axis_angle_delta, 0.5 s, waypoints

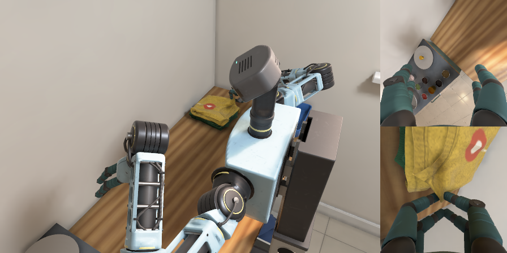R 342 -634 97, 63 -27 -72, 77 15 62, 0, tips 18 -10 127, 19 6 127, -19 5 126, -19 -4 126. L 297 311 402, 42 3 -91, -74 -56 -37, 112, tips 19 66 131, 19 -66 131, -19 -66 131, -19 67 131. Base. Camera -82 653 987, 37 -68 -63, -89 -45 -4

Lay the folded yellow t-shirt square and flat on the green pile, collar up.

right position: 0.0 0.9 -1.5; rotation: 0.74 0.67 0.03 0.5; thumb: 0.0 2.4 -1.4; index: 0.0 -3.3 -2.6; middle: 0.0 -3.1 -2.4; ring: 0.0 3.1 -2.4
left position: 0.0 0.0 0.0; rotation: -0.97 0.25 -0.02 0.1; thumb: 0.0 0.0 0.0; index: 0.0 0.0 0.0; middle: 0.0 0.1 0.0; ring: 0.0 0.0 0.0
base: 0.0 0.0 0.0
